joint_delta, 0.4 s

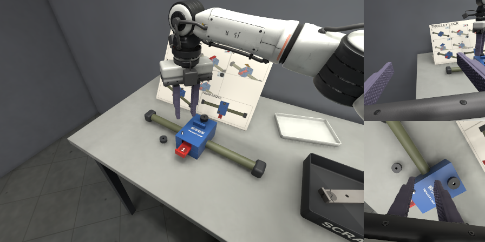R joints 99 8 -91 61 -83 95 42, 549 -34 918, 0 0 -100, 21 -98 0, 39. L joints -14 42 56 114 114 -70 139, 426 414 1057, 81 -58 -7, -58 -81 3, 128. Torso joints 278. Base. Camera 153 -4 1252, 73 -3 -68, -5 -100 0

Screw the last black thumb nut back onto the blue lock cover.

R476436507465480490046500 B500500500
